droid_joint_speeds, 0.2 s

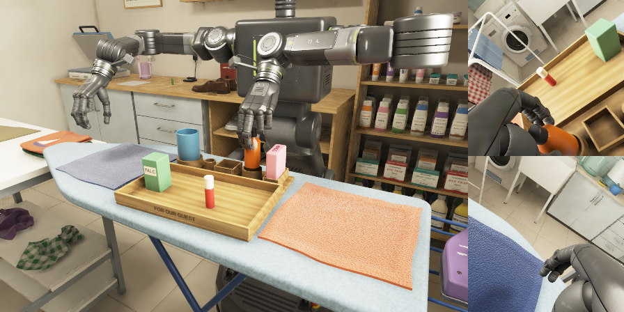R joints 41 93 -42 117 71 -50 38, 428 -418 988, 6 8 -99, 100 -7 5, 51, tips 15 14 124, 24 79 125, 7 80 125, -10 40 66, -22 39 60. L joints 96 32 -95 133 55 -94 103, 377 66 987, 0 0 -100, -100 -4 0, 31, tips 15 -23 124, 24 -69 125, 6 -70 125, -10 -43 56, -22 -41 51. Torso joints 305. Base. Camera 1017 378 1234, -81 -46 -37, -48 87 -2

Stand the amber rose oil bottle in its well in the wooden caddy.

[0.00, 0.00, 0.00, 0.00, 0.00, 0.00, 0.00, 0.47, 0.000, 0.000, 0.000, 0.000, 0.000, 0.000, 0.000, 0.000, 0.000, 0.000, 0.000, 0.000, 0.000, 0.000, 0.000, -0.03, -0.03, -0.05, 0.01, -0.09, -0.03, 0.04, 0.82, 0.000, 0.000, 0.000, 0.000, 0.000, 0.000, 0.000, 0.000, 0.000, 0.000, 0.000, 0.000, 0.000, 0.000, 0.000, 0.000, 0.000, 0.000, 0.00]
